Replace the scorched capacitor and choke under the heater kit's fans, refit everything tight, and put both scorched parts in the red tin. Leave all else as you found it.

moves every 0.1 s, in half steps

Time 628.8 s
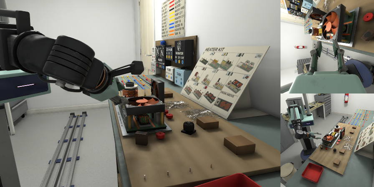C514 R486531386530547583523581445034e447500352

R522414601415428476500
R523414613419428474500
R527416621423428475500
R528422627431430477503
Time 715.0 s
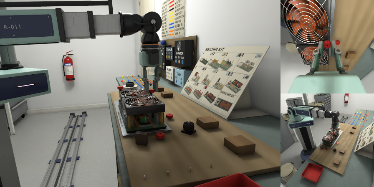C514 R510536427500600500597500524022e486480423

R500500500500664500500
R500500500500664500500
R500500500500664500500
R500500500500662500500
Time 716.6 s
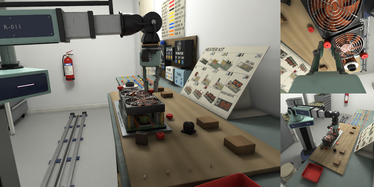C514 R510536427500600500405500531022e486480423

R500500500500662500500
R500500500500654500500
R500500500500612500500
R500500500500566500500
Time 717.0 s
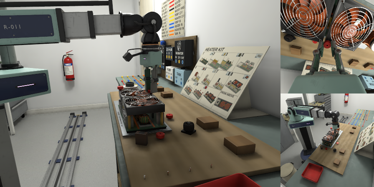C514 R510536427500600500449500586022e486480423

hold
hold
hold
hold
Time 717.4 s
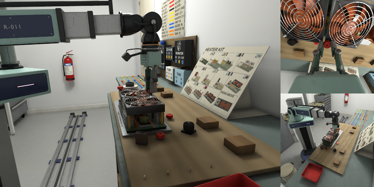C514 R510536427500600500460500592022e486480423

R500500500500450500510
R500500500500400500509
R500500500500360500500
R500500500500346500500
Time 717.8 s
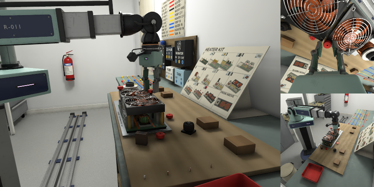C514 R510536427500600500420500560031e486480423

R500500500500340500500
R500500500500338500500
R500500500500336500500
R500500500500336500500
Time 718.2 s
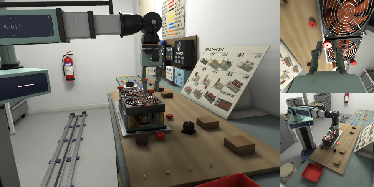C514 R510536427500600500403500475031e486480423

R500500500500338500500
R500500500500338500500
R500500500500338500500
R500500500500336500500
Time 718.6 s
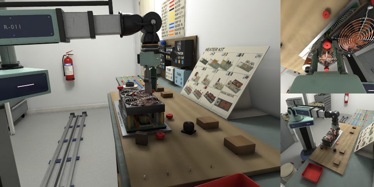C514 R510536427500600500449500414031e486480423

R500500500500336500500
R500500500500336500500
R500500500500338500500
R500500500500338500500
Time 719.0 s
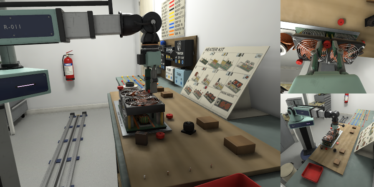C514 R510536427500600500545500411031e486480423

R500500500500338500500
R500500500500336500500
R500500500500336500500
R500500500500336500500
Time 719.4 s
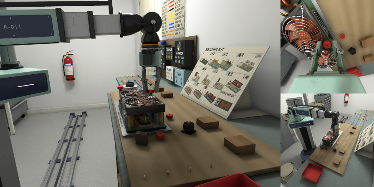C514 R510536427500600500598500480031e486480423

R500500500500338500500
R500500500500354500482
R500500500500436500500
R500500500500532500500
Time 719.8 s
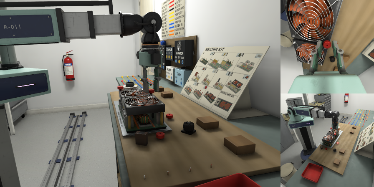C514 R510536427500600500590500543031e486480423

R500500500500608500500
R500500500500644500500
R500500500500656500500
R500500500500660500500
